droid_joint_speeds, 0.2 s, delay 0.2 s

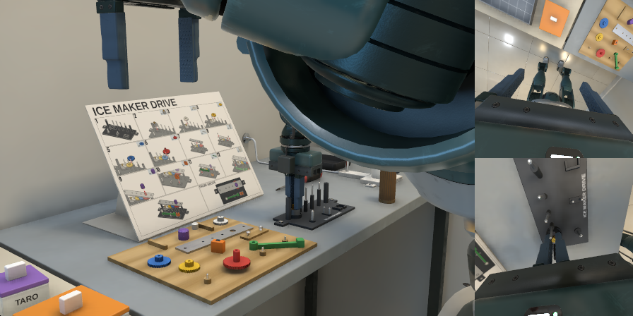R joints 84 73 -112 83 -89 63 -70, 424 -492 888, 0 0 -100, -99 16 0, 8. L joints 112 29 -84 112 -65 98 -94, 346 66 1200, 0 0 -100, 0 -100 0, 110. Torso joints 474. Base. Camera -16 507 1226, 50 -84 -21, -86 -51 -1

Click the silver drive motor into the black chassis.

[-0.07, -0.05, -0.01, -0.08, 0.03, -0.07, -0.03, 1.00, 0.00, -0.02, -0.01, -0.03, 0.00, 0.00, -0.01, 0.00, -0.001, 0.000, 0.000, 0.00]
